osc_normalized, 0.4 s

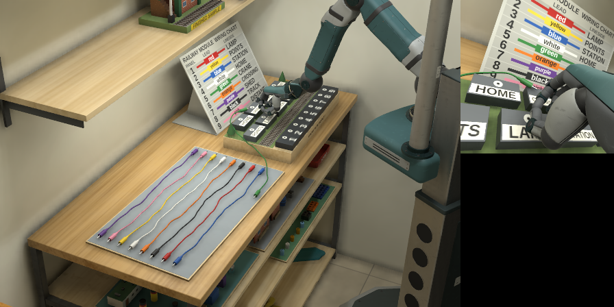R 607 208 902, 21 28 -94, 97 4 23, 0, tips 18 40 106, 20 52 108, 7 44 70. Base. Camera -1200 1541 2102, 71 -47 -52, -55 -84 0

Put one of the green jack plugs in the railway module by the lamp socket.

[0.161, 0.035, 0.137, -0.073, 0.122, 0.031, 0.84, -0.003, -0.083, 0.011, -0.015, 0.096, 0.005, -0.001, 0.000, 0.034, 0.000, 0.000, 0.000]
